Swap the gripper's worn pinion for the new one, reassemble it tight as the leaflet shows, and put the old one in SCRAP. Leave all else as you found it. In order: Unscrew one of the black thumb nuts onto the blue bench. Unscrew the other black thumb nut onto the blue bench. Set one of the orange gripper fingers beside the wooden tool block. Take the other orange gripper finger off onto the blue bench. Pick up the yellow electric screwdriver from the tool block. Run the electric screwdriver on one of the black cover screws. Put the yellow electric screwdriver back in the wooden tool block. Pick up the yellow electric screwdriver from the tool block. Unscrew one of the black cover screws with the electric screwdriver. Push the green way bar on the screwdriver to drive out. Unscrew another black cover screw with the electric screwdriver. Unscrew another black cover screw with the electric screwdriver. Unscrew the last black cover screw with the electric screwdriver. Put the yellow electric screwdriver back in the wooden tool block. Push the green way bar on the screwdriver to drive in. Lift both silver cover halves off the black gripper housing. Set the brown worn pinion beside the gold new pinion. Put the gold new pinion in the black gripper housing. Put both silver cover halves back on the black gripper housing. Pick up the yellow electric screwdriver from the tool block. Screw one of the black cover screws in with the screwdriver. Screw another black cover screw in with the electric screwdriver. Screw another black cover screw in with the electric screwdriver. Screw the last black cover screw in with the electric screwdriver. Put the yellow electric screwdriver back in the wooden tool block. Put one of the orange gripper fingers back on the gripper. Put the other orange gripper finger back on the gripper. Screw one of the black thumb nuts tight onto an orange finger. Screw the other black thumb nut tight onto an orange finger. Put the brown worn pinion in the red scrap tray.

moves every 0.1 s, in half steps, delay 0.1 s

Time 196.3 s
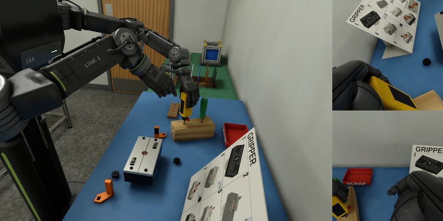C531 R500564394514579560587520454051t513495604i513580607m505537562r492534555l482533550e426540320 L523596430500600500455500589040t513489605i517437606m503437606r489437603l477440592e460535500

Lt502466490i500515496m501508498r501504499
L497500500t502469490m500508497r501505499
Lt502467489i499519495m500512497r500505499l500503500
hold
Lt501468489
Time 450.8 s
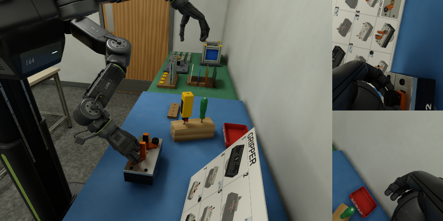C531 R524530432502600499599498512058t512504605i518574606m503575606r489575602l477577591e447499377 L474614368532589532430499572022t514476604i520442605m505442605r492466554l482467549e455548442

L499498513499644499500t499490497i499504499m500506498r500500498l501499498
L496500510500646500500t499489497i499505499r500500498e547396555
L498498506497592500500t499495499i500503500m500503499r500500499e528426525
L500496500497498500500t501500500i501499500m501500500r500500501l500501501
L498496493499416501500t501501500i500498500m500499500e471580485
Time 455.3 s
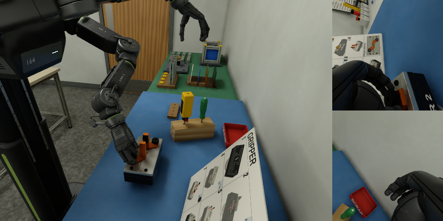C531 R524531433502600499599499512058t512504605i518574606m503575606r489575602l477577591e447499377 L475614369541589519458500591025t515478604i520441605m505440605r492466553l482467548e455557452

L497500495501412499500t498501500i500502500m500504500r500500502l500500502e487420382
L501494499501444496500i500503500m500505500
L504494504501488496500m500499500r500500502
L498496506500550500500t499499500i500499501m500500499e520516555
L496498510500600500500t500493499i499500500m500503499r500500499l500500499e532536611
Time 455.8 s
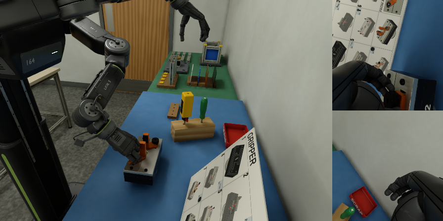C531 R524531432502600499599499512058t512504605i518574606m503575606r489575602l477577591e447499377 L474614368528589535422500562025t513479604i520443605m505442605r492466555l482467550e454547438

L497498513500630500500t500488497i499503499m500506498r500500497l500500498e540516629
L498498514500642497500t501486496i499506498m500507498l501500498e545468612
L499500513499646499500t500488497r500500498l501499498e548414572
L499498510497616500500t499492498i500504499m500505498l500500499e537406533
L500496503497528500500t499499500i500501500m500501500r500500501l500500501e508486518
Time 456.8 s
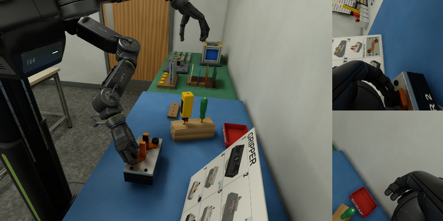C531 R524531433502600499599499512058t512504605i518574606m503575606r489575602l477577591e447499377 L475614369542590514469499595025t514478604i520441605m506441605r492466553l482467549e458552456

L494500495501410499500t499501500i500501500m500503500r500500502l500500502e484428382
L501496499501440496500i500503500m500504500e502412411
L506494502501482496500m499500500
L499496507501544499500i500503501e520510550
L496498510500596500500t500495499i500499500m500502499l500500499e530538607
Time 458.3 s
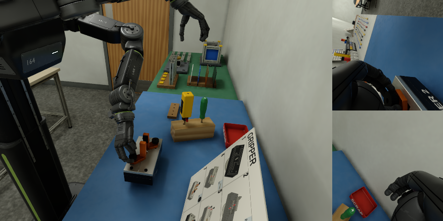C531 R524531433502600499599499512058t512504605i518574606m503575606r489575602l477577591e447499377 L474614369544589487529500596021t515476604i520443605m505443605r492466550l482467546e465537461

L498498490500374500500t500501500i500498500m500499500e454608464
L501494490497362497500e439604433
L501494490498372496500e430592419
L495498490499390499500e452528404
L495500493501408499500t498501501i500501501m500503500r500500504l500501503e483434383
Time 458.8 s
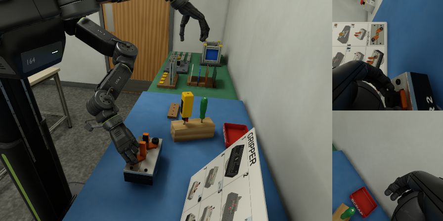C531 R524531433502600499599499512058t512504605i518574606m503575606r489575602l477577591e447499377 L475614369539590521453500588025t514479604i520441605m505441605r492466552l482467547e455556453

L501496499501438496500i500503501m500501500e502408408
L506494502501476496500t499500500i500502500e504446456
L500496506501538499500t500494498m500503498r499500500e517506542
L495498509500592500500t501488497i499503499m500506498r500500498l501499498e529538603
L495498512499626499500t501485496i499505499m500507498e540520629
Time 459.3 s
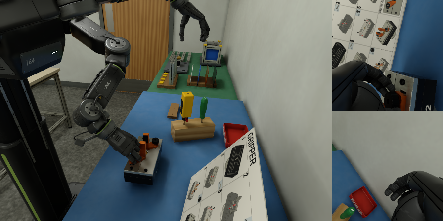C531 R524530432502600499599499512058t512504605i518574606m503575606r489575602l477577591e447499377 L474614368530589534425500567024t513479604i520443605m505442605r492467555l482468550e454547440

L498498514499640499500r500500497e547476616
L498498514499644499500i499507498m500508497l500500498e549424581
L498500511500638500500t498488497r500500498
L503496508497596500500r500500498l500500498
Li500505499r500500498l500500498
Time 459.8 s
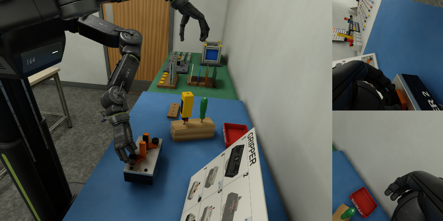C531 R524531433502600499599499512058t512504605i518574606m503575606r489575602l477577591e447499377 L474614369545589490525499597020t513477604i519444605m505443605r492467552l482467546e465535460

hold
Lr500500498l500499498
L500498500500502500500
hold
Lr500499499l500499499
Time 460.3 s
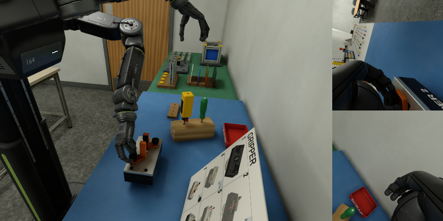C531 R524530433502600499599498512058t512504605i518574606m503575606r489575602l477577591e447499377 L474614369542589483536500593020t514476604i520444605m506443605r492467549l482466544e465533459

L499498499500492500500t499491498i499504499m499506498
L494500495500454500500t500497499i500502499m500502499e487572518
L497498492500406500500t500501500i500499500m500499500r500501501l500501501e471614509
L499496492499372499500i500498500m500499500e455622476
L504494490497360497500t501501500i500497500m500498500e440610438
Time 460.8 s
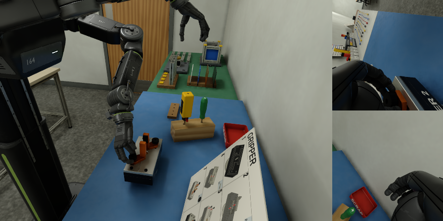C531 R524531433502600499599499512058t512504605i518574606m503575606r489575602l477577591e447499377 L474614369544590494514499599022t513478604i521444605m505442605r492466548l482465543e463542461

L501494490498372496500i500498500e429598421
L495498490500388497500e446540404
L493500493501404499500t499500500i499501500m500502500r500499507l501501506e480440381
L498496496501434496500t499498500i499500500m500501500e498410400
L504494501501470496500t500494499i499502500m500503500r499499504l500500504
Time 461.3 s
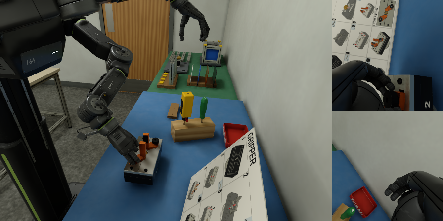C531 R524531433502600499599499512058t512504605i518574606m503575606r489575602l477577591e447499377 L474614368531590531430499572026t513479604i520441605m505440605r492467551l482467545e453554444

L500496506501532499500t501488497i499505499m500505498r499499498l500499499e516500533
L495498509500586500500t501485496i499507499m500506498e529538600
L497498513500624500500l501500498e540526629
L498496514499640499500m500506498r500500498l500500498e545482621
L499498513499644499500i500507498r500500498e549426586
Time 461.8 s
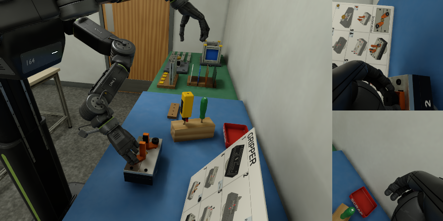C531 R524531433502600499599498512058t512504605i518574606m503575606r489575602l477577591e447499377 L474614369539589523452499587021t514476604i519442605m505442605r491466553l482466548e457551450

L498500511500640500500t499488497m499507498r500500498l500500498e543384536
L501496508497600500500r500500498e530390500
L503494505496552502500
Lt500487496r500499498l500499498
hold
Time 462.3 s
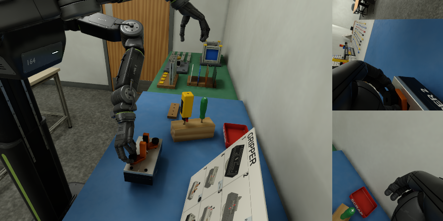C531 R524531433502600499599499512058t512504605i518574606m503575606r489575602l477577591e447499377 L475614369543589484536500593020t514475604i520443605m505442605r491466550l482466545e465533459

L497496500500502500500
L499498499500496500500t499490497i499505499m500506498r500499499
L494498495500458500500t500496499i500502499m500502499r500500499
L494498492500410500500t500501500i500499500m500499500r500500501e471614514
L497496492500374500500t500501500l500500501e455624481
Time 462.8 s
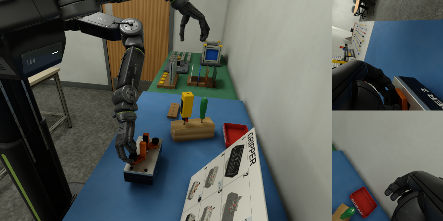C531 R524531433502600499599499512058t512504605i518574606m503575606r489575602l477577591e447499377 L474614369543589486531500595021t513476604i520443605m505442605r492465548l482465543e465535460

L501494490497360497500t501501500i500498500m500498500e441610440
L501494490498370496500e430600422
L497498492500386497500m499500500e442550409
L495500493501402499500t499500500m501501500r500501506l501502505e476448382
L500498497500430497500i499503500m501505500l501502506e498410400
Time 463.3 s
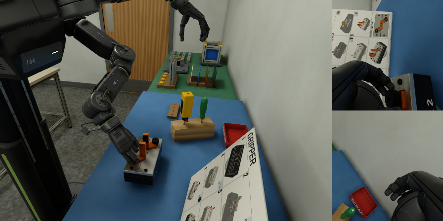C531 R524531433502600499599499512058t512504605i518574606m503575606r489575602l477577591e447499377 L475614369536590526442499582026t513478604i521440605m504439605r492465549l481465544e453558450

L504494501500466494500m501500500r500501505
L500496506501526499500i500503501e516494525
L495498509501582499500t500497499i500499500m500501499e527536593
L495498514500620500500t501491498i499502499m500505499r500500499l500500499e539528628
L497498516499638499500t501486496i499505498m500508498r500500497l500500498e545486621
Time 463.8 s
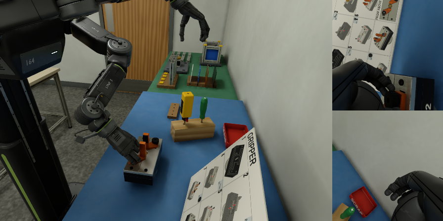C531 R524530432502600499599498512058t512504605i518574606m503575606r489575602l477577591e447499377 L474614368534589530434499575025t513479604i520442606m505441605r492466555l482467550e455549444

L498498514499644499500i499507498l501500498e548434591
L496500510500644500500m500507498r500500498l501500498e545384537
L501498508499606501500t499489497i499508498r500500498l501500498
L503494505496556502500i499507499r500500498
Lt501488497i499506499r500500498l500500498
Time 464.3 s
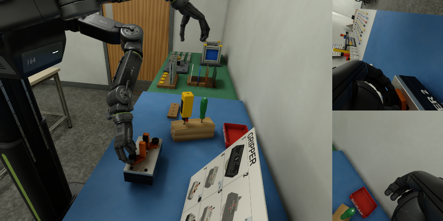C531 R524531433502600499599499512058t512504605i518574606m503575606r489575602l477577591e447499377 L474614369543589485533499594021t513476604i520443605m505443605r492466552l483467547e465534460

hold
Lr500500498l500500498
hold
L497498500
L494500498500484500500t499493498i500504499m500505498
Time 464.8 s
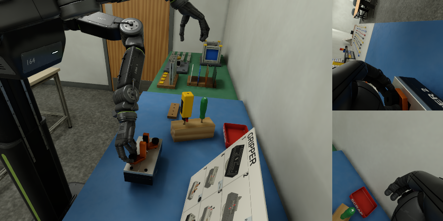C531 R524531433502600499599499512058t512504605i518574606m503575606r489575602l477577591e447499377 L475614369542589483537500593021t514476604i520442605m505442605r492467549l482467545e465533459

L493500493503440500500t500499500i500501500m500501500e481586515
L494498492500394500500t500501500i500499500m500499500r500500501l500500501e464618498
L499496492499364499500t501501500i500498500m500498500e451612459
L501494490497362497500i500498500e436606430
L501494490498376496500m500499500e429590418
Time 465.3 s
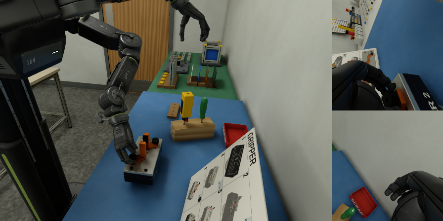C531 R524531433502600499599499512058t512504605i518574606m503575606r489575602l477577591e447499377 L474614369544590506487499599024t513478604i520441605m505441606r492467550l482467545e461548459

L494500492500394500500e458508396
L496500496501412499500t500501500i500503500m500504500r500500505l500500505e487422385
L501496499501444496500t500498500i500501500m500502500
L503494503501488496500t500493499i500503500m500504499r500499503l500500502
L498496506501548499500t501487497i499505499m500506498r500499498l501500498e520512553
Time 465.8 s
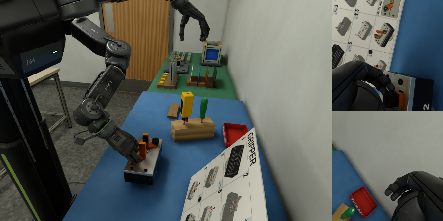C531 R524531432502600499599499512058t512504605i518574606m503575606r489575602l477577591e447499377 L474614368528589535421500562024t513478604i520442605m505441606r492467554l482467550e453547438

L496498510500598500500t501486496m500507497e532534609
L497498513499630499500t500486496i499507498m499508497e542514631
L498498514499642499500r500500498l500500498e547468616
L498500514499646499500r500500498e548416575
L499498510500630500500r500500498l500500498e540382522
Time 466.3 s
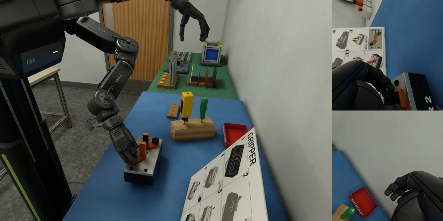C531 R524531433502600499599498512058t512504605i518574606m503575606r489575602l477577591e447499377 L474614369544589511478499598021t515475604i520443605m505442605r492466552l483467547e460549456

L503496508497586500500e525400493
L504494504t499487496m501508497r500500498l500499498e511442488
Le504476490
hold
Lt497488496r499499499l500499499
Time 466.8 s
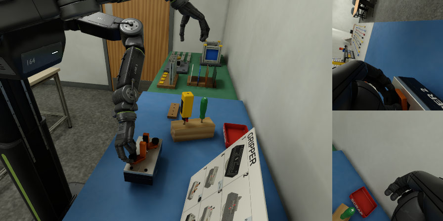C531 R524530433502600499599498512058t512504605i518574606m503575606r489575602l477577591e447499377 L474614369543589483536500593020t515475604i520443605m505442605r492466549l482467544e465533459

hold
L497498497500488500500t498492498i499504499m500505498
L494498495500444500500t500498500i500501500m500501500r501501500l500501500
L495498490500398500500t500501500i500499500m500499500e466620505
L499496492499366499500t501501500i500498500m500499500e451618467
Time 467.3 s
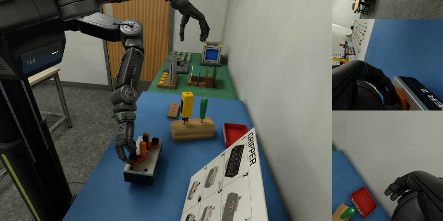C531 R524531433502600499599499512058t512504605i518574606m503575606r489575602l477577591e447499377 L474614369544589488527499596021t514476604i520443605m505442605r492465548l482466543e465537460

L502494489497362497500t501501500i500498500m500499500e436606430
L501494490498374496500e429592421
L495498490499392499500e454518401
L494500495501410499500t498500500i500503500m500504500r499500508l501501507e485428385
L501496499501442496500i500504500m500505500e502410411
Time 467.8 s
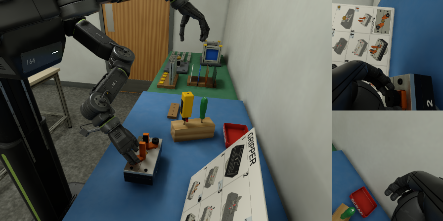C531 R524531433502600499599499512058t512504605i518574606m503575606r489575602l477577591e447499377 L474614369534590528438499579026t514478604i520440605m505440606r493466548l482467543e453558448

L504494504501482496500i500502500m500501499l500500505e508448467
L499496507501544499500t500494499i499501500m500503499r500499501e520510550
L496498510500594500500t501488497i499503499m500504498r500500498l500500498e530538607
L497498513500628500500m500505498l501500498e540518629
L498498514499640499500t499489497i499504499m500506498r500500497e545472615
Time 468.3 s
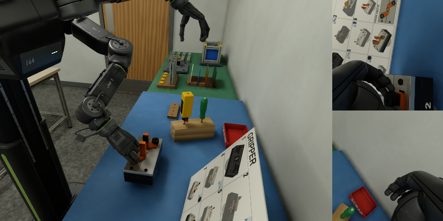C531 R524530432502600499599498512058t512504605i518574606m503575606r489575602l477577591e447499377 L474614368535589528438499579022t514477604i520443605m505442605r492466555l482467549e456550446

L498500511499646499500t498488497i499505499l501500498e549418578
L499500510499634499500i499507499m500507498r500500498e541382526
L502496507497592500500t497489497i500507498m500507497r500500498l500500498e527398494
Lt496490497r500500498l500500498
Lt494490497i500505498m500508497r500500498
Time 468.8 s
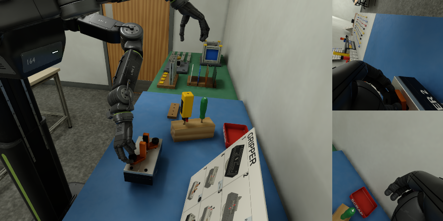C531 R524531433502600499599499512058t512504605i518574606m503575606r489575602l477577591e447499377 L474614369544589486531499595019t517474604i519443605m505442605r492466551l483467546e465535460

hold
Lt492491497r500499498l500499499
L500500500500500500500
hold
hold
Lt492491497i499504499r500499499l500499499
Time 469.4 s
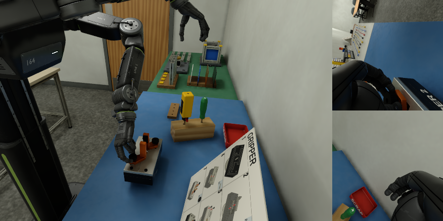C531 R524531433502600499599499512058t512504605i518574606m503575606r489575602l477577591e447499377 L474614370542589484536500593019t517474603i520444604m505442605r492466548l482466544e465533459

L499500499499496499500t493493498i499503499m500507497
L497500495500460500500t497497499i500501500m500503499e490560515
L499498492500412500500t500501500i501500500m500499500r500501501l500501501
L504496490499376499500t501501500i500499500m500499500e457618476
L505494488497360497500i500498500m500499500e442608438
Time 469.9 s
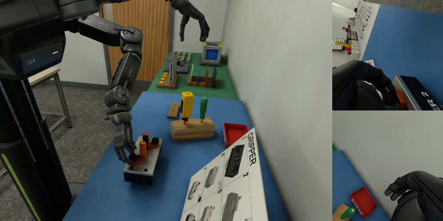C531 R524531433502600499599499512058t512504605i518574606m503575606r489575602l477577591e447499377 L474614369544590498506499600022t515476604i521443604m505440606r492465548l482466544e464541461

L504494490498370496500t501500500e432598420
L495498490500388497500e443550407
L493500493501404499500t496501501i499500501m500502500r500500505l500501505e476448382
L498498496501432496500t497499500i499499500r500500507l500501506e497410398
L504494501501466496500t498494499i499502500m500504499r500500504l500500504
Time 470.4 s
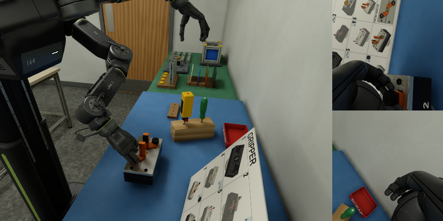C531 R524530433502600499599499512058t512504605i518574606m503575606r489575602l477577591e447499377 L474614368530590533427499568025t514478605i520441605m505440606r492466552l482467547e453555445

L502496504501524499500t500488497i499505499m500507498r499499499l501499499e514494523
L496498507500582500500t500486496i500506499m500507497r500500497e525538595
L497498513500620500500t500486496i500506499m500508498e539528628
L498496514499638499500i500506499r500500498l500500498e546486623
L499498513499644499500t497487496m500507497r500500498e548436593
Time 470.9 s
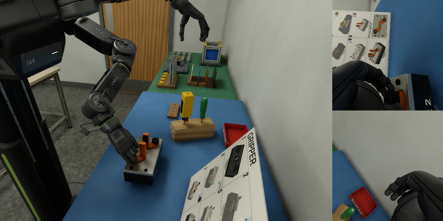C531 R524531433502600499599498512058t512504605i518574606m503575606r489575602l477577591e447499377 L474614369541589519459499591020t517475604i520442605m505442606r492466552l482467547e457551450

L498500511500644500500t494489497i499508498m500508497r500500498l500500498e545384540
L498498509497606500500e530388502
L503494505496558502500t494490497r500500498l500499498e515426489
hold
hold
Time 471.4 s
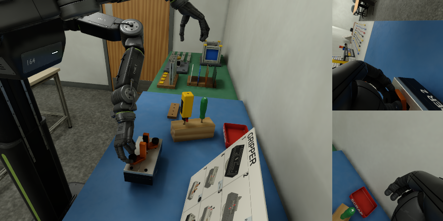C531 R524530433502600499599498512058t512504605i518574606m503575606r489575602l477577591e447499377 L474614369543589484535500593018t518473603i520443605m505441606r492466549l482466544e465534460

Lt491491497i499506499m500510496r499499499l500499499
L500500500500500500500
hold
hold
Lt490491497r500499499
Lt493492497i500505498
